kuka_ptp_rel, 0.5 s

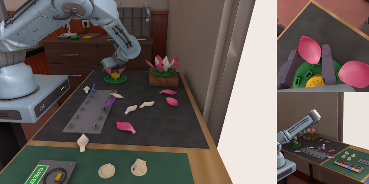R joints 24 62 59 112 -20 57 55, 410 227 47, -56 53 -64, 66 75 3, 41. Torso joints 427. Camera 609 -618 324, -6 90 -44, 100 7 0

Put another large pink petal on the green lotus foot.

PTP_REL {A1 3.31, A2 -5.13, A3 0.75, A4 -0.58, A5 -1.63, A6 5.34, A7 -2.64}
